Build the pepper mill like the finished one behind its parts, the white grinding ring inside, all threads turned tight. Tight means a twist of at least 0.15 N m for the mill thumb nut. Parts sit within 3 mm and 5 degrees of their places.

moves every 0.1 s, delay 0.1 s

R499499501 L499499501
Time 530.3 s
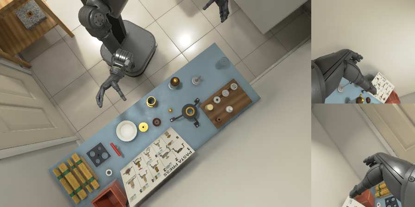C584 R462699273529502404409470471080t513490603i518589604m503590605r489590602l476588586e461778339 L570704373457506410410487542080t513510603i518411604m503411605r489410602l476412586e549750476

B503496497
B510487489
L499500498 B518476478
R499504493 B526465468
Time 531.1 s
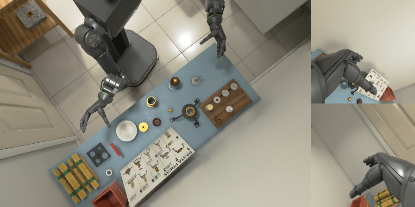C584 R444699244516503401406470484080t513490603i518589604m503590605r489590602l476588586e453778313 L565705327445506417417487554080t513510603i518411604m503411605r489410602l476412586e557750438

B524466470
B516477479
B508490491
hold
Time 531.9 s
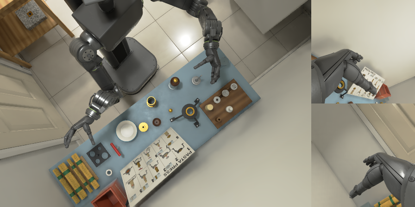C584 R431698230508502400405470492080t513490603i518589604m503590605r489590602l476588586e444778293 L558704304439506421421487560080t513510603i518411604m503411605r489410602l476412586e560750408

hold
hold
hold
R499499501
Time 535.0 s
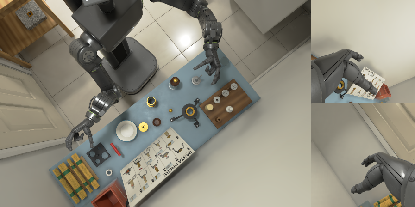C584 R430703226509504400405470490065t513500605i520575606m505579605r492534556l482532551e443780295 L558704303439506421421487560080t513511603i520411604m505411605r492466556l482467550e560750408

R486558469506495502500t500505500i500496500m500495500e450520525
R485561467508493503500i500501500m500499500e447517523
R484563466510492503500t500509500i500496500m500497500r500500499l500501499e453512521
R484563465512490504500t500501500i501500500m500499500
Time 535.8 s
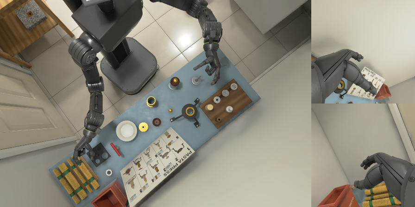C584 R423742205527525407412467466045t513511605i520569606m505569605r492533555l482533550e416789308 L558704303439506421421487560080t513511603i520411604m505411605r492466556l482467550e560750408

R487548472519483507500
R488543474519483507500
R489539476519483507500
R490535477519483507500
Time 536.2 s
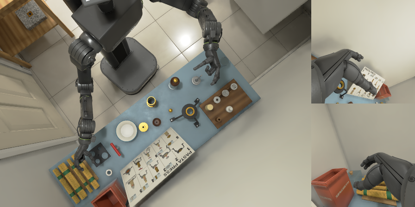C584 R419758196539545420422470445047t513510605i520569606m505569605r492533556l482533550e402785307 L558704303439506421421487560080t513511603i520411604m505411605r492466556l482467550e560750408

R491532479519482508500
R492529480519482508500
R493528481519482508500
R494527481519483507500
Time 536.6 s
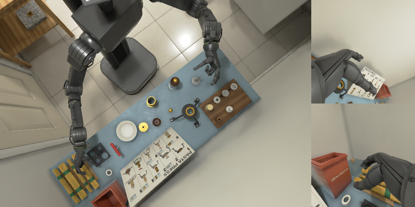C584 R417770189549563440437477426047t513509605i520570606m505569605r492533556l482533550e388777301 L558704303439506421421487560080t513511603i520411604m505411605r492466556l482467550e560750408

R495528482519483507500e474459470
R497529482519483507500
R500531481518484507500
R503532482516486506500
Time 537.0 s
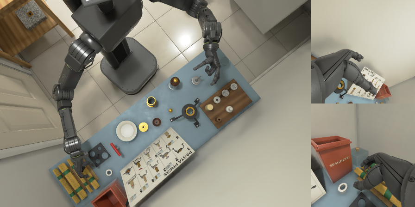C584 R416780184552577464454490412047t513509605i520570606m505569605r492533556l482533550e379765292 L558704303439506421421487560080t513511603i520411604m505411605r492466556l482467550e560750408

R506529485512490505500
R507522489507493503500
R506513494
R503505498
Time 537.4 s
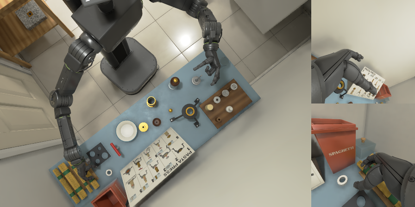C584 R418789179552583480465500407047t513509605i520570606m505569605r492533556l482533550e381757283 L558704303439506421421487560080t513511603i520411604m505411605r492466556l482467550e560750408

hold
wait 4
R500499502
R500498503
hold
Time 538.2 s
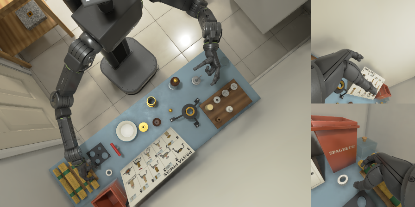C584 R418790179551584481465500406047t513509605i520570606m505569605r492533556l482533550e382757282 L558704303439506421421487560080t513511603i520411604m505411605r492466556l482467550e560750408

hold
hold
R504505500
R509512498
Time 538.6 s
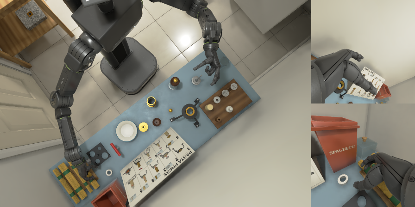C584 R418790179551584481465500406047t513509605i520570606m505569605r492533556l482533550e381757282 L558704303439506421421487560080t513511603i520411604m505411605r492466556l482467550e560750408

R516523496
R522530494
R526533492
R528531491
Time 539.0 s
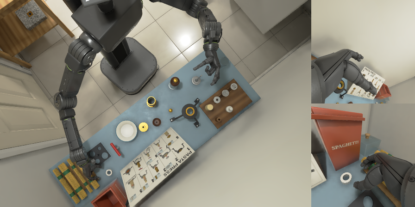C584 R423798177552584481465500406047t513509605i520570606m505569605r492533556l482533550e386759281 L558704303439506421421487560080t513511603i520411604m505411605r492466556l482467550e560750408

R527526491
R524522493
R518517495
R514513497
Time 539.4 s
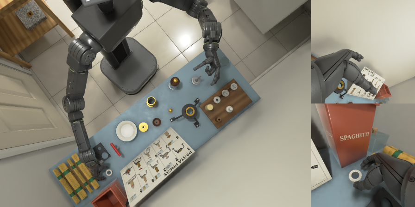C584 R431807174552584481466500406047t513509605i520570606m505569605r492533556l482533550e395762278 L558704303439506421421487560080t513511603i520411604m505411605r492466556l482467550e560750408

R508508499
hold
hold
hold
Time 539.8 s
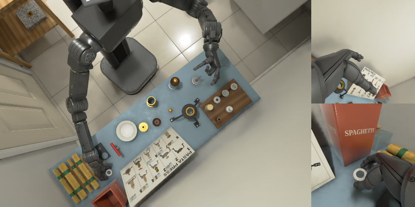C584 R434809174552584481465500406047t513509605i520570606m505569605r492533556l482533550e399763276 L558704303439506421421487560080t513511603i520411604m505411605r492466556l482467550e560750408

R500499501
hold
Rt500503500i500498500m500497500
R500500501t500505500i500492500m500495500
Ri500490500m500495500
R500500501t500505500i500495500m500495500
R500500501t500504500m500495500
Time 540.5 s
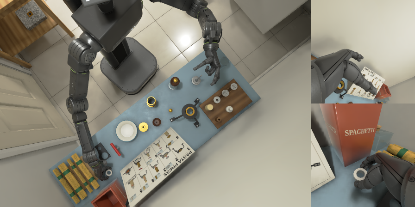C584 R434810173551584481465500406039t513513605i520563606m505566605r492533556l482533550e400763276 L558704303439506421421487560080t513511603i520411604m505411605r492466556l482467550e560750408

Rt500501500i500497500m500499500
R500498501t501515497i499489498m499494498r500500498
R501490501t502530490i498482495m499487495l500500498
R501478502500499500500t504540483i497478492m499482493r500500497l501500498
R504462506500497500500t503531489i498482494m500486495
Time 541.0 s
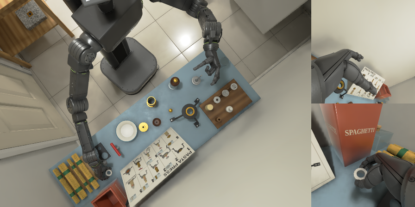C584 R434809173551584481465500406033t512516604i520561606m505562605r492534555l482533549e400763276 L558704303439506421421487560080t513511603i520411604m505411605r492466556l482467550e560750408

R509449510500493500500t503524493i498485496m500490497r500500498l501501498
R515441516500488500500t503523493r500500498l500500498
R521437521500484500500t503523494i498487497r500500498l500500498
R527438527500481500500t503522494m500491498r500500498l500500498e478480497
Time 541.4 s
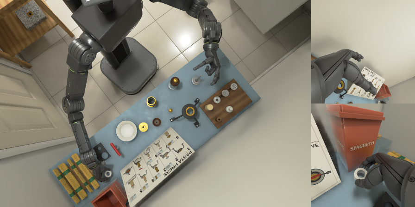C584 R437796175552584484471500404032t512516604i520561605m505562604r492533552l482534547e394760276 L558704303439506421421487560080t513511603i520411604m505411605r492466556l482467550e560750408

R533442533500480500500t502521495m500492498r500500498
R539451539500478500500t502519495i499488497m500493498r500500498l500500498
R544460544500478500500t502517496r500501498
R547470547501477500500l500501499
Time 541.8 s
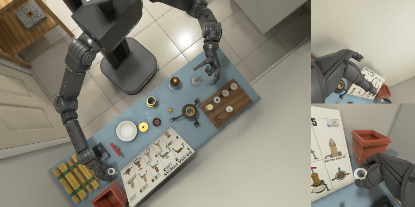C584 R446778185554584494490500400033t512516604i520561605m505562605r492533550l482534545e388755276 L558704303439506421421487560080t513511603i520411604m505411605r492466556l482467550e560750408

R550476549501477499500t502520495i498487497m500492498l500501499
R551481551501478499500t502524493i498486496m500491497r499501499
R552485552500478499500t503526492i498484496m500489497
R553487553500479499500t503528492
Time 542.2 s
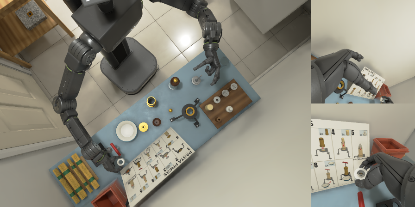C584 R461770200553584508514500401033t512516604i520561605m505562605r492534548l482535543e387754276 L558704303439506421421487560080t513511603i520411604m505411605r492466556l482467550e560750408

R553490553500479499500t503528491i498483495r500501499
R554492553501479500500t503527492
R554494553500479500500t503525493i498485496m500490497
R554495552500479500500t503523494i498486496m500491497
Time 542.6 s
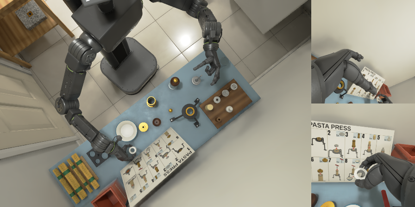C584 R477767216551584519536500407032t512516604i520561605m505562605r492535547l482535543e391755274 L558704303439506421421487560080t513511603i520411604m505411605r492466556l482467550e560750408

R554495552500479499500t503521495i498487497m500492498r500501500
R554496553501480499500t502519495i498488497m500493498
R554497553500480499500
R554497553500480499500t502518496m501494498e537504492
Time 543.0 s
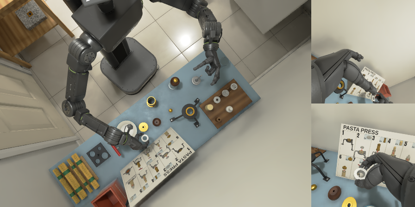C584 R494766232545584530555500417033t513516604i520561605m505562605r492536547l482535543e399758272 L558704303439506421421487560080t513511603i520411604m505411605r492466556l482467550e560750408

R555498553500480499500t502521495i499487497m501492498e538500490
R555498553500480499500t502525493i498485496m500491497
R554498553500480499500t503526493m500490497e545499492
R554498553500480499500e547498494
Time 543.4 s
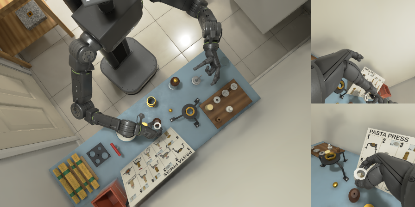C584 R511766249538584539571500430033t512516604i520561605m505562605r492536547l482535543e411759270 L558704303439506421421487560080t513511603i520411604m505411605r492466556l482467550e560750408

R555498553500481499500e551498497
R555498553500481499500
R555498553500481500500t503524493m500491497
R555498554500481500500
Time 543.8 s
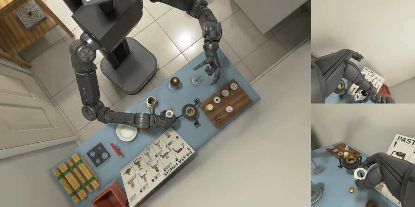C584 R527766265529584546584500446033t512516604i520561605m505562605r492536547l482535543e426759269 L558704303439506421421487560080t513511603i520411604m505411605r492466556l482467550e560750408

R555498554500480500500e558490507
R554499554500480499500e557487509
R554499553500481499500t502523494i499486496m500491498
R554498553500481499500
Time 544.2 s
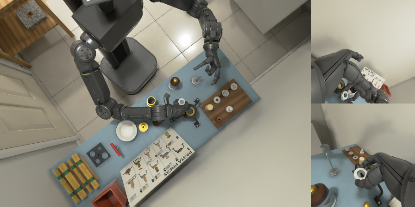C584 R544766282518584551594501466033t513516604i520561605m505562605r492536547l482535543e444757271 L558704303439506421421487560080t513511603i520411604m505411605r492466556l482467550e560750408

R554498553500481499500
R552498552500482499500e560479527
R549499549500483499500t503521495i498487497m500492498e556474527
R540499540499486499500t503520495i498488497e546475524
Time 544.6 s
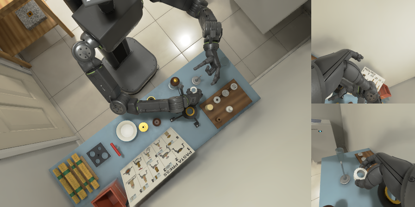C584 R560766298507584555599501486033t512516604i521560605m506562605r492536547l482535543e463752278 L558704303439506421421487560080t513511603i520411604m505411605r492466556l482467550e560750408

R530498530499490499500m500493498
R518498518499494499500t503519495
Rt502520495
R502499504t502518496i498488497m500494498
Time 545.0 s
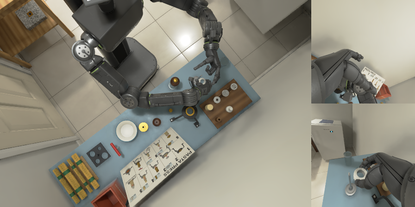C584 R571766309500584555600501499033t513516604i520561605m506562605r492536547l482535543e475746285 L558704303439506421421487560080t513511603i520411604m505411605r492466556l482467550e560750408

Rt502516497i498489498
hold
Rt502518496i498489497
hold
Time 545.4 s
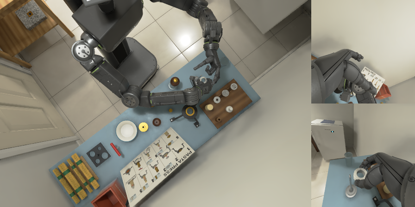C584 R572766310500584554600500500033t513515604i520561606m506562605r492536547l482535543e476746286 L558704303439506421421487560080t513511603i520411604m505411605r492466556l482467550e560750408

Rt502519496
R498499499t502521495i499488497m500493498
Rt502524494i499487497m500492498
R497499499i499486497
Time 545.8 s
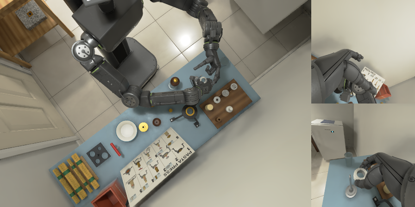C584 R572766310500584554600500500033t513515604i520561605m506562605r492536547l482535543e476746285 L558704303439506421421487560080t513511603i520411604m505411605r492466556l482467550e560750408

hold
Rt503522494
Rt503521495i498487497
R499499500t503519495i498488497m499493498
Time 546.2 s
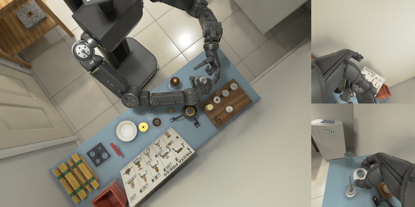C584 R572766310500584554600500500033t513516604i521560605m506562605r492536547l482535543e475746285 L558704303439506421421487560080t513511603i520411604m505411605r492466556l482467550e560750408

Rt502518496m500494498
R499499505499500500500t502517496i498489497
R499499515497500501500
R499502523496500501500m500495499
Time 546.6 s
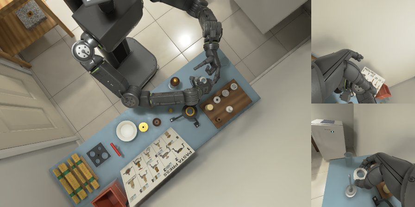C584 R572766310500584554600500500033t513515604i521561605m506562605r492536547l482535543e475746285 L558704303439506421421487560080t513511603i520411604m505411605r492466556l482467550e560750408

R499507528495500501500t502518496m500494499
R499514524495500501500t502520495i498488497
R499521516i498487497m500493498
R499530508
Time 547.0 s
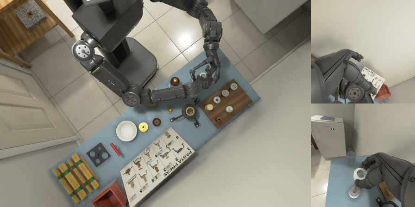C584 R572768317499587550600501500033t513515604i520561605m506562605r492536547l482535543e476747287 L558704303439506421421487560080t513511603i520411604m505411605r492466556l482467550e560750408

R498540503
R498550501
R498558500
R498559500t502521495m500492498
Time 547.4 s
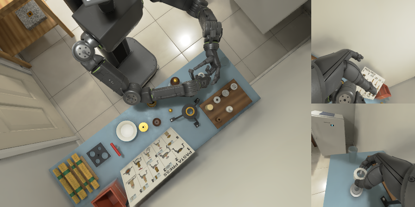C584 R572779319498587549600502500033t513516604i520561605m506562605r492536547l482535543e476752290 L558704303439506421421487560080t513511603i520411604m505411605r492466556l482467550e560750408

R498555500t503524493i498485496m499491497
R498546500t503527492i498484496m499489497
R498535500t503528491i498483495
R498526500t503527492
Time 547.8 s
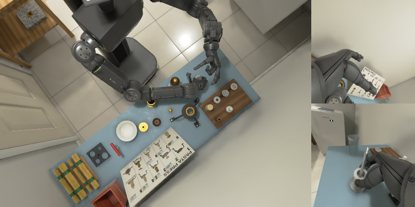C584 R572797319498587549600502500032t513516604i520561605m505562605r492536547l482535543e475758295 L558704303439506421421487560080t513511603i520411604m505411605r492466556l482467550e560750408

R499519500t502523494i498485496m500491497
R499514500t502516496i498489497m501494498
Rt502515497m501496499
Rt501514497i498490498
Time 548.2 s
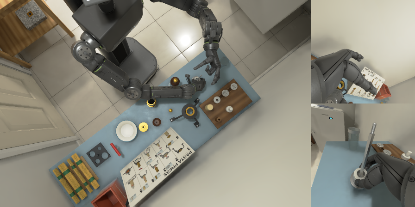C584 R572805319498587549600502500033t513516604i520561605m505562605r492536547l482535543e475760297 L558704303439506421421487560080t513511603i520411604m505411605r492466556l482467550e560750408

R498501500t501515497
Rt502521495i498488497m500493498
Rt502528492i498484496m499490497
R498501500500500500500t503534488i498481494m499487496
Rt501518496i499490498m500493498 L500501501501500499500t500495501i500508501m500506500
R499500500t500499500i499500500m501500500 L503504504504500496500t500489501m500511500
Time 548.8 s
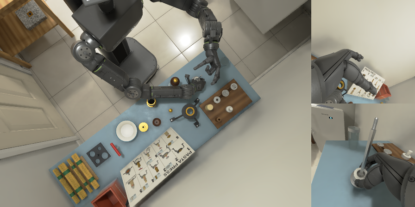C584 R572805319499587549600501500032t513516604i521560605m505561604r492536547l482535543e475760298 L558704303439506421421487560080t513510603i520411604m505411605r492466556l482467550e560750408

Rt500498500i499501500m501501500 L507508508508499493500t500492501i500507501m500512500
Rt500498500i499502500m500502500 L511513513512498489500t500494500i500505500m500505500
R498496496t500499500i500502500m500503500 L514517517515498486500t500499500i500501500
R498491488t500498500i500503500m500503500 L516520519517498484500t500488501i500506501m500504500r500500499l500500499
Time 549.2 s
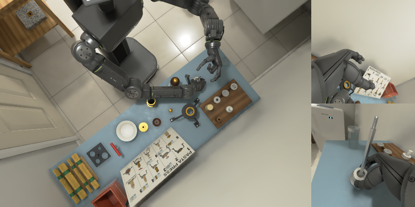C584 R572806319498587549600502500037t513513604i520562605m506563604r492536547l482535543e475760298 L561708306441518421419488558066t513500604i520421606m505422605r492466556l482467550e561748410

R498483478t500493500i500509500m500508501r500498502l500500502 L518523521519498483500t500498500i500501500m500502500r499500500l501500500
R497476470500501500500t500489500i500513500m500511501r500499502l500499503 L519525522519497483500t500490500i500504500m500505500r500500499l500500499
R493466468502504499500t500491500r500498505l500498505e492488477 L521527524519497483500t501480498i500510500m500510499r500500498l500500498
R488455471504509498500m499506500r500500504e481492470 L522530526519496483500t500503500i500499500m500499500r500500501l500500501
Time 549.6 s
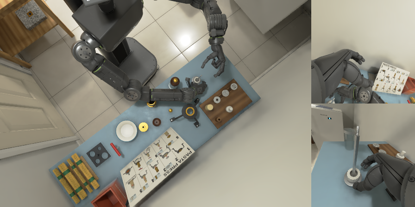C584 R572801313499587549600502500056t513505604i520573606m506573606r492535549l482534545e475758295 L567716312448543426416492554054t513492605i520425606m505426605r492466555l482467549e563743417

R482447477506514498500r500499503l500500503e471497466 L525533528520496483500r500500501l500500501
R477441483507518497500r500500502l501500501 L527537531520495483500i500494499
R472438487508521497500t499500500r500500502l501500501 L530541534518495485500
R468438489509522497500r500500502 L533544537515494487500
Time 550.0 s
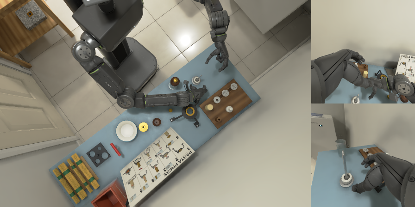C584 R567784305509584553599500484062t513501604i520576605m505577605r492534553l482533549e467757285 L576728322461566435413496548060t513496605i520424606m505424605r492466555l482467550e563739424

R462442489510523496500l500500501 L535547539511493491500
R457448488510523496500r500500501l500500501 L536548540507492494500
R453459487509522496500 L536549540504492497500
R451475486509521497500 L536549540502492498500
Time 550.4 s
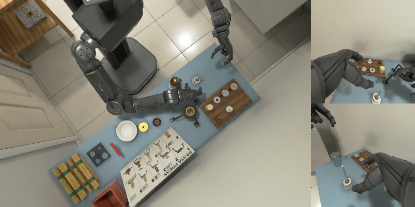C584 R557766301526578556592498460062t512502604i520576605m505577605r492534555l482533550e454758276 L588743334473576441409500542061t513497605i520423605m505424605r492466555l482467550e560739436

R454489487508519498500 L536549540502492499500
R462500489506515498500 L536549540502493499500
R473504492504510499500 L537549540503493499500e489495523
L537550540504493498500
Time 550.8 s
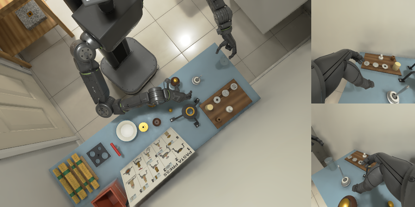C584 R544762297540573556582499442062t512502604i520576605m505577605r492534555l482533550e440761273 L600759347478577440406500534061t513497605i520423605m505424605r492466555l482467550e555739447

L535550537504493498500
R497501499501501500500 L531552530504493498500
R498500500 L524547518504494499500
L513538505503496499500
